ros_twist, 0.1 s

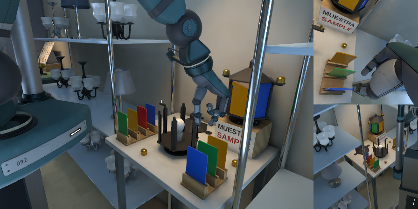R 438 270 219, -15 -10 -98, 82 55 -18, 11, tips 15 28 124, 15 65 125, 6 44 75. Base. Camera 502 -223 427, -36 88 -32, 93 38 0

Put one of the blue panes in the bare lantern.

twist: {linear: {x: -0.015, y: -0.018, z: -0.088}, angular: {x: 0.00, y: 0.00, z: 0.00}}
gripper: {position: 0.011}
thumb: {thumb_x: 0.000, thumb_y: 0.000, thumb_z: 0.000}
index: {index_x: 0.000, index_y: 0.000, index_z: 0.000}
middle: {middle_x: 0.000, middle_y: 0.000, middle_z: 0.000}
cmd_vel: {linear: {x: 0.000, y: 0.000}, angular: {z: 0.00}}
